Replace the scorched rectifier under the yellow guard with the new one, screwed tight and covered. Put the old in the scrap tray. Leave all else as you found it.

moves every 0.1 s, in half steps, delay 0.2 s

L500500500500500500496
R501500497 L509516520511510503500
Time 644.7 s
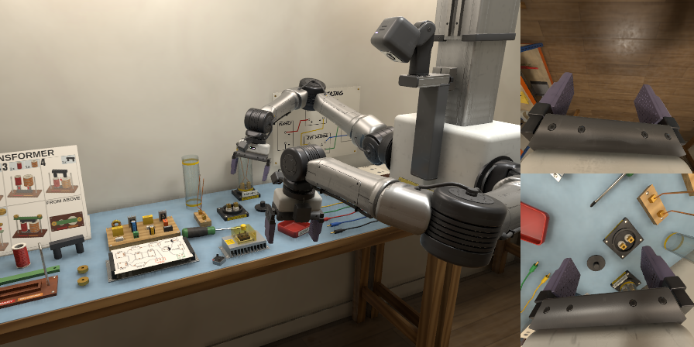C519 R488608556479597485404482519094e546552627 L514608450488599508597510523094e572569384

R504498494500502500497 L521538552529526505491
R508498493 L539548588552536504500
R508496493500502500494 L555540617574538501490
R510496492500504500500 L562518625588532498500
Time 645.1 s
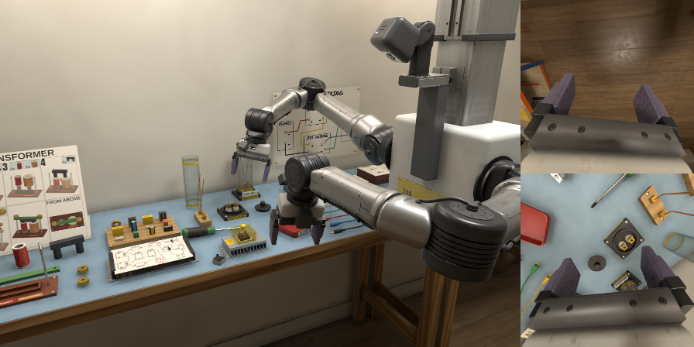C519 R489607555479597486404482520094e546551627 L520615464490592538599509506081e573579382

R511496490500504500491 L564494618595522494495
R513496487500504500500 L558474599596508490500
R516496484500504500496 L549460579596498483494
R518494484500506500500 L535456554594488478500
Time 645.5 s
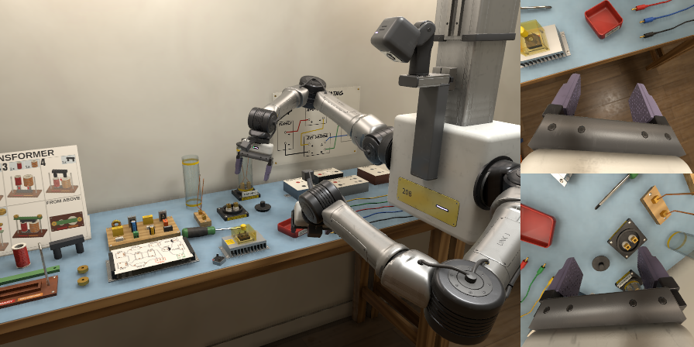C519 R492606552479597486404482523081e546549626 L533613488500547588600503498071e578608382

R518494484500506500496 L520458529592480472494
R518494484500506500500 L495472504587468469500
R517496482499506498496 L468492479578454468495
R517494482500506500500 L443516455562436477500
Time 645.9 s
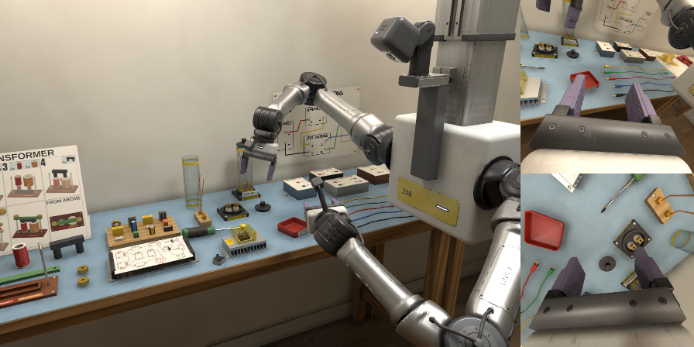C519 R495605549478597487405482527077e546546624 L536606493489491599598484509063e591639389

R517492482500506500497 L424540436540420493496
R517494482500506500500 L423556418518410503500
R517494482500506500496 L431564405504406505496e544512486
R517494482500506500500 L446572394493404504500e536502480
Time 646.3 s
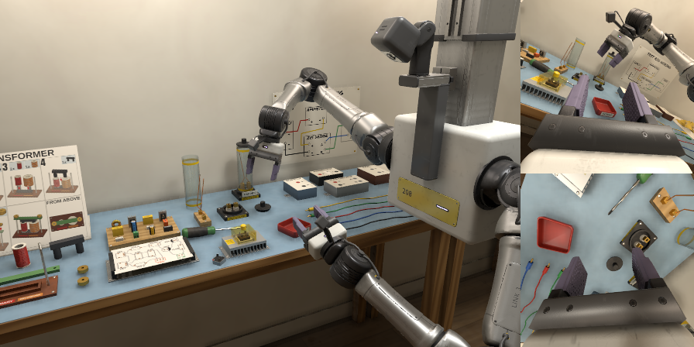C519 R499604545478597488407482532070e546541621 L521613480440464571580468552054e608655396

R517494482500504500496 L463582388485402501500e537510492
R518494484500504500500 L480596395494414483500
R518494484500506500497 L490614413514434460496
R518494484500506500500 L500632430527448443500
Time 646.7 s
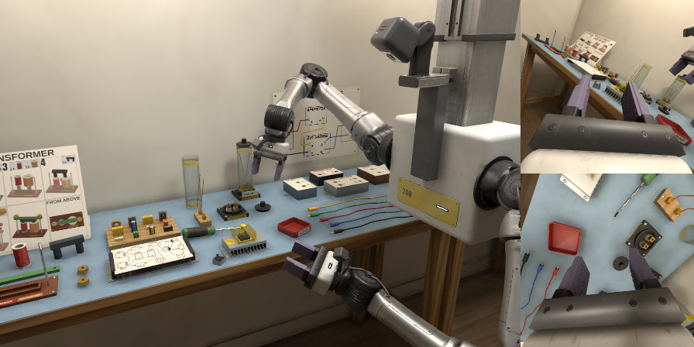C519 R503603541477597489408482535062e545537619 L513630457407469519528471592050e617658395

R516494484500506500497 L510646442533456434500
R514496485 L528650451530460431500
R515496487499504498500 L545648458521464430495e524512515
R513496487500504500500 L560642459511468431500e521508508
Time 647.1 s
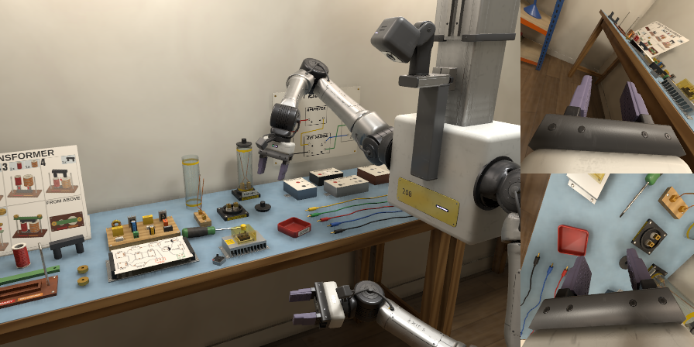C519 R506601538477597490410482539056e545533615 L516660444402514483479451584046e624663400

R509496489500504500497 L570632456501470432500
R508496491 L574612457493476435500
R506496494500502500500 L575594459491484440497
R506498494 L569576460488490445500
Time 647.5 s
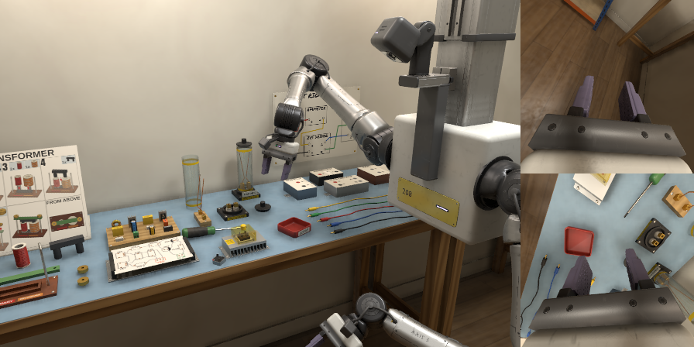C519 R508601535477597491411482541053e545531613 L531689435427559465440470574041e629665401

R506498494498502501500 L562560465486494452500
L543536477489496468500
L518514490
R500500500 L504502499499500496500
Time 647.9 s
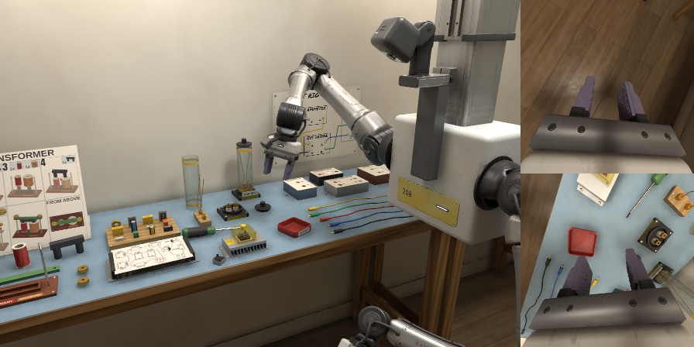C519 R510600534476597491411482542053e545530612 L544702428453576456431499572038e631664400

hold
hold
R500498500 L498498501
R500492500e497492499 L498492501e500492500
R500484500e497484499 L498484501e500484500
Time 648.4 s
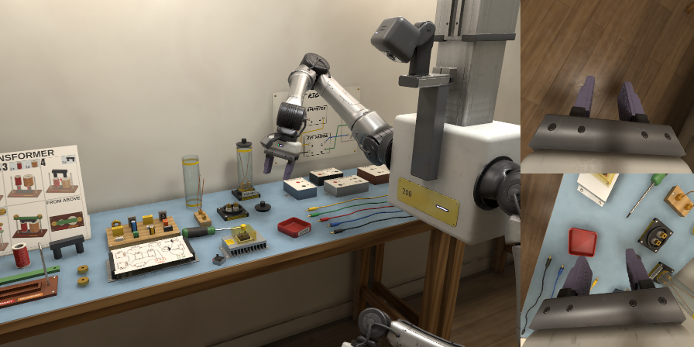C519 R510600534476597491411482542053e545530612 L544702428454577455431500572038e631664399

R500478500e497478499 L500478500e500476500
R500474500e497472499 L500472500e502472499
R500466500e499464498 L500464500e500464500
R500458500e499458498 L500458500e500460500
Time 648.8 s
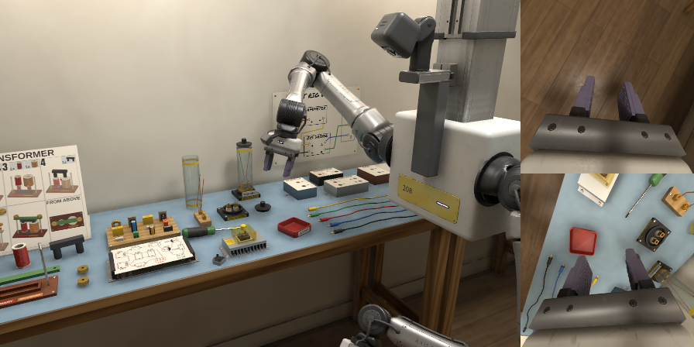C519 R510596534476597491411482542053e545525612 L544698428454577455431500572038e631659400

R500452500e502456499 L500452500e499456498
R500446500e504456501 L500448500e499456498
R500452500e502456499 L500454500e499458498
R500456500e500458500 L499458498e500458500
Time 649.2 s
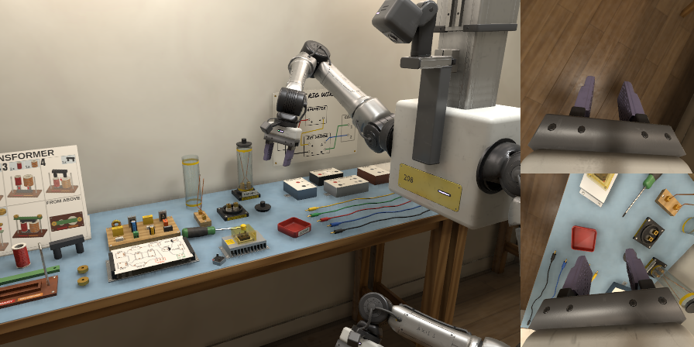C519 R510586534476597491411482543053e546516612 L544688428454577455431500572038e631650399

R500460500e497458499 L499458498e500458500
R500460500e497458499 L500458500e500458500
R500458500e499458498 L500458500e500458500
R500458500e500458500 L500458500e500458500
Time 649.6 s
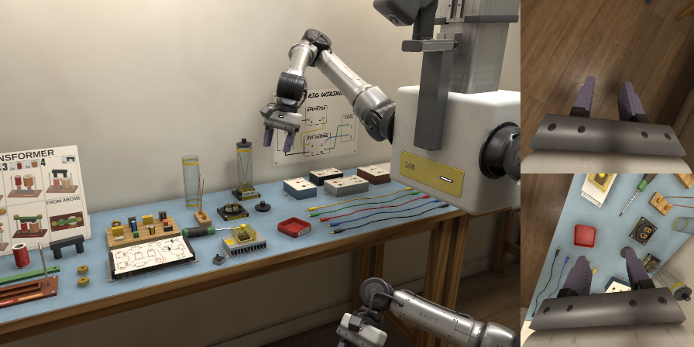C519 R510577534476597491411482543053e546506612 L544679427454577455431500572038e631641399

R500456500e500458500 L500456500e500458500
R500458500e499458498 L500460500e500458500
R500458500e499458498 L500460500e500458500
R500460500e497458499 L500458500e500458500
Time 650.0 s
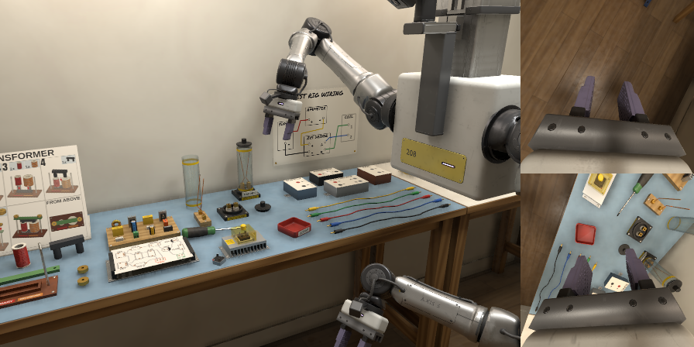C519 R510567534476597491411482542053e546497613 L544669427454577455431500572038e631632399

R500458500e500458500 L500456500e500458500
R500458500e500458500 L500458500e500458500
R500460500e499458498 L500460500e500458500
R500458500e500458500 L500458500e500458500
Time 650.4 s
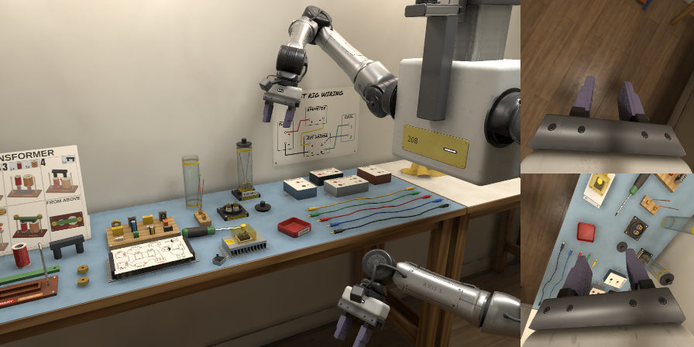C519 R510558534476597491411482542053e546488612 L544660428454577455431500572038e631622399

R500458500e500458500 L500458500e500458500
R498456501e500458500 L500458500e500458500
R500460500e497458499 L500460500e500458500
R500458500e500458500 L500458500e500458500
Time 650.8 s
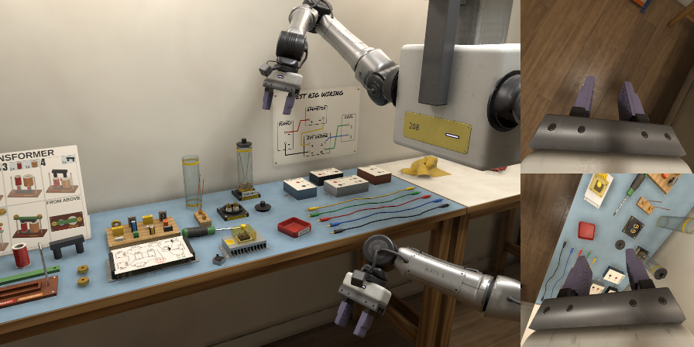C519 R510549534476597491411482542053e546479612 L544651428454577455431500572038e631613399

R500456500e500458500 L500456500e500458500
R500456500e500458500 L500456500e500458500
R500462500e497458499 L500462500e500458500
R500458500e499458498 L500460500e500458500
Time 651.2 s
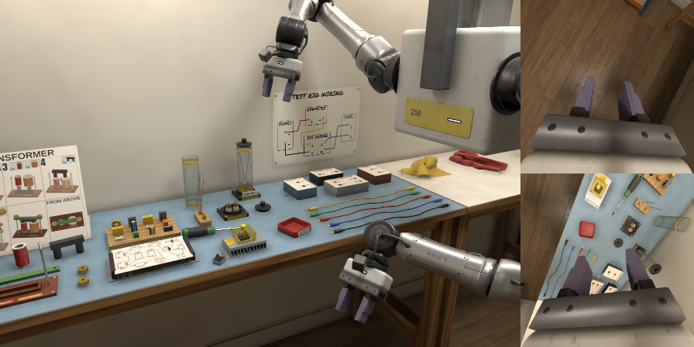C519 R510539534476597491411482542053e546470613 L544642428454577455431500572038e631604399

R500458500e500458500 L500458500e500458500
R500458500e500458500 L500456500e500458500
R500458500e500458500 L500458500e500458500
R500456500e500458500 L500458500e500458500
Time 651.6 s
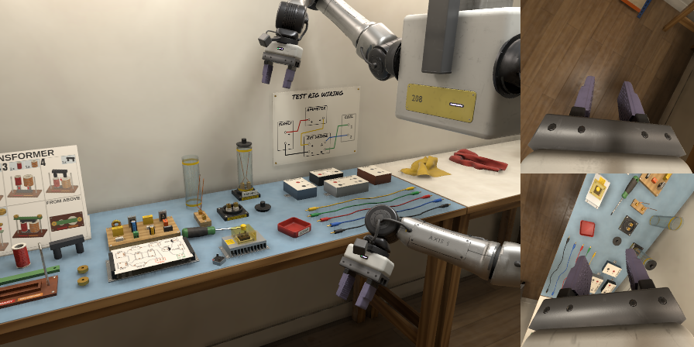C519 R510531534476597491411482542053e546460612 L544633428454577455431500572038e631595399

R500458500e500458500 L500458500e500458500
R500460500e499458498 L500458500e500458500
R500460500e499458498 L500460500e500458500
R500464500e497460499 L500464500e501460502
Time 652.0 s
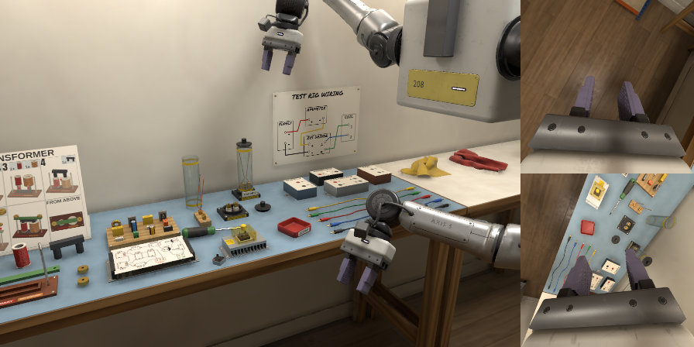C519 R510521534476597491411482543053e546451612 L544623428454577455431500572038e631586399

R500470500e495462497 L500470500e503460501
R500478500e496470499 L500478500e503470501
R500484500e497482499 L500484500e501482502
R501492502 Le500494500
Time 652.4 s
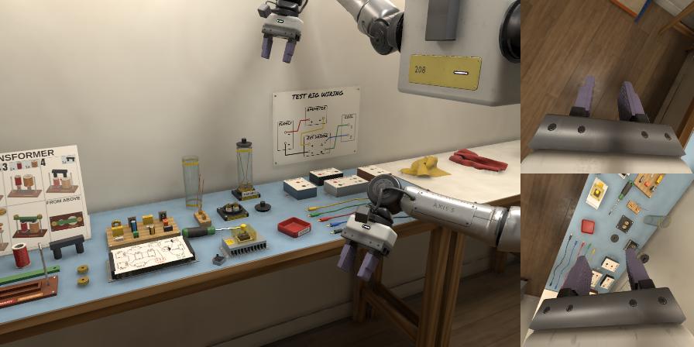C519 R510514534476597491411482542053e545443612 L544616427454576455431500572038e631577400

hold
hold
hold
B500500499
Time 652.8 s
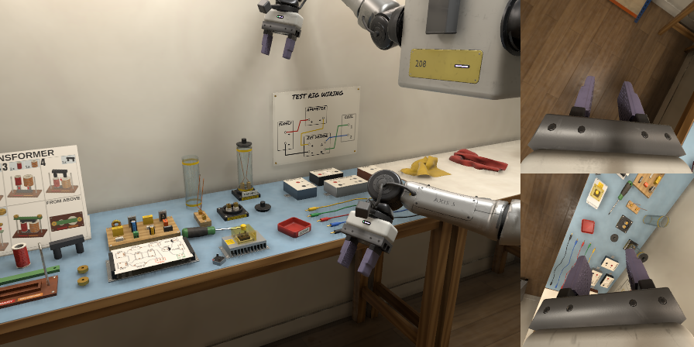C519 R510513534476597491411482542053e545443613 L544615428454577455431500572038e631577400

B502500494
B504500484
B507500473
B509500462
B512500453
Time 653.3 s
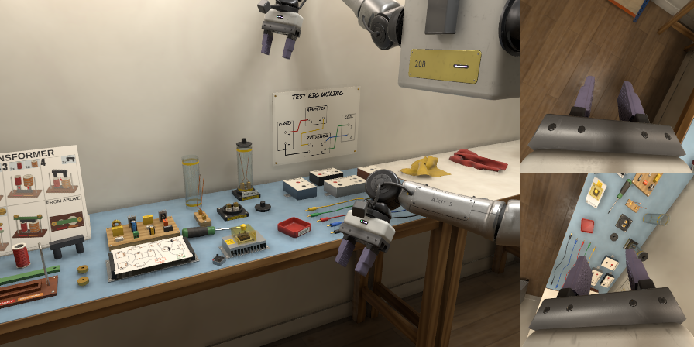C519 R510513538476597491413482545053e549443615 L541615430452576457433500574038e625577399

B514501445
B516502438
B518503431
B520504426
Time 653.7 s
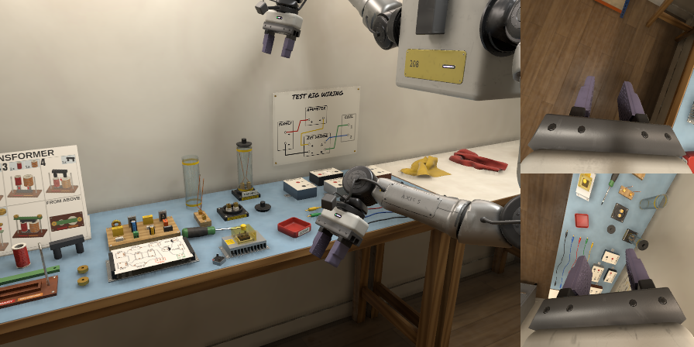C519 R511513553475597495420482558053e562443624 L526615441446576464445500583038e603577398

B521505423
B520507421
B520508421
B519508422
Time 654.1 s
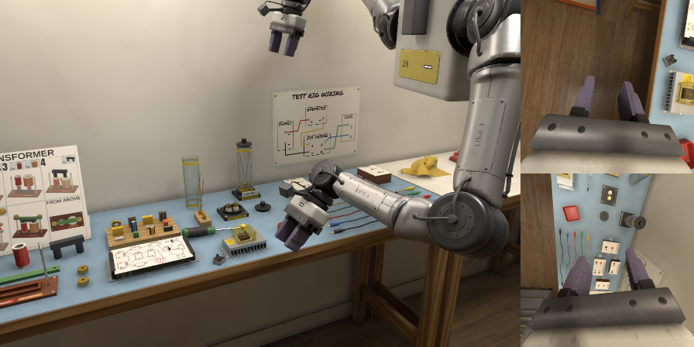C519 R517513573474597501435482574053e584443631 L506615461440576477465500594038e571577401

B518510425
B516510429
B515510435
B512509441
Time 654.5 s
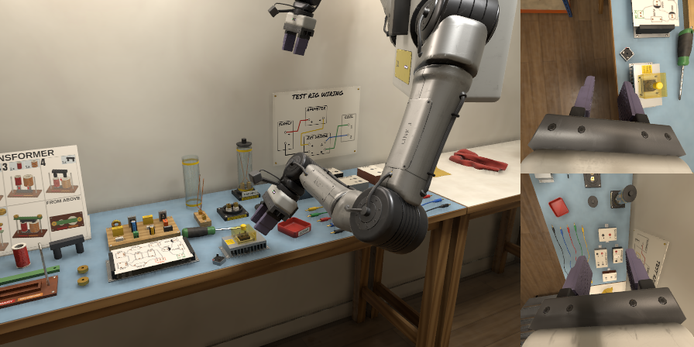C519 R529513589475597506454482587053e607443630 L493615483436577492487500599038e543577410

B510509449
B507507459
B506505469
B504504479
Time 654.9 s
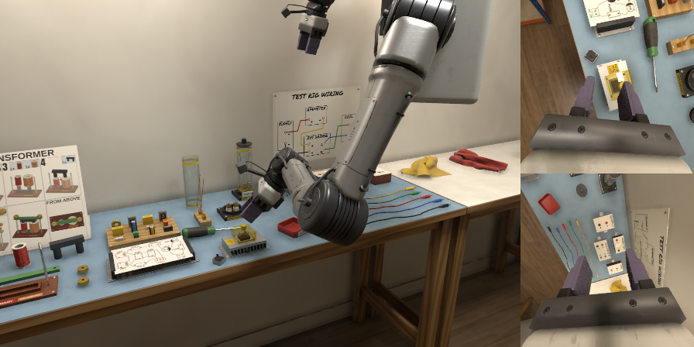C519 R540513598477597511470482594053e623443626 L487615500436577503504500600038e525577418

B501502490
hold
hold
hold
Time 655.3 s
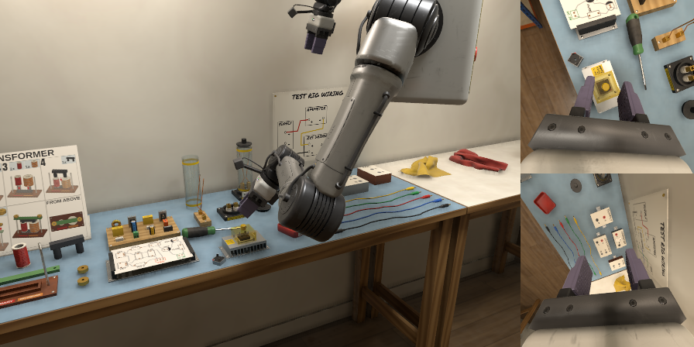C519 R544513600477597512475482595053e627443624 L485615505436577506510500600038e521577421

R507512508485512505500
R512528517468526511500
R517546520450536514500
R520556517442542515500
